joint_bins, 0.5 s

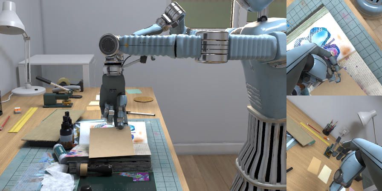R joints 79 66 -33 125 57 -97 64, 581 -143 220, 0 0 -100, 100 0 0, 108, tips 16 23 126, 25 155 127, 7 155 127, -11 156 122, -28 156 103. L joints 96 56 -76 54 88 -93 -68, 650 340 75, -6 83 -55, -3 55 83, 0, tips 16 -80 126, 26 -92 127, 7 -93 127, -9 -64 58, -22 -62 51. Torso joints 227. Camera 635 1281 406, -5 -97 -24, -100 5 0

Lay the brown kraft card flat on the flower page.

128 128 128 128 128 128 128 255 128 128 128 128 128 128 128 128 128 128 128 128 128 128 128 108 138 159 104 167 138 90 0 128 128 128 128 128 128 128 128 128 128 128 128 128 128 128 128
